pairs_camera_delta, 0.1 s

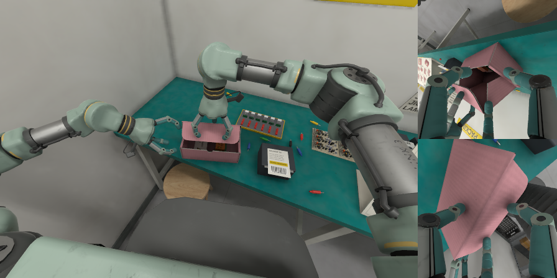R 14 -31 565, 0 65 76, -14 75 -65, 87, tips 0 -53 147, 43 23 147, -46 25 146. L -138 8 590, 69 30 65, -71 12 70, 77, tips 0 41 147, 35 -20 147, -51 -26 143. Base. Head 9 49. Camera 1375, 0 -65 -76

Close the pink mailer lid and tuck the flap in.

R: position x=+0 y=+1 z=+2 rotation rx=+0.1 ry=+0.2 rz=+0.1 grip=-1 thumb thumb_x=+0 thumb_y=+0 thumb_z=+0 index index_x=-1 index_y=+0 index_z=+0 middle middle_x=+0 middle_y=-2 middle_z=+0 | L: position x=-33 y=-49 z=+23 rotation rx=+5.4 ry=+3.4 rz=+11.6 grip=-3 thumb thumb_x=+0 thumb_y=+0 thumb_z=+0 index index_x=+1 index_y=-1 index_z=+0 middle middle_x=+8 middle_y=+3 middle_z=+3 | base forward=+0 left=+0 turn_left=+0.0
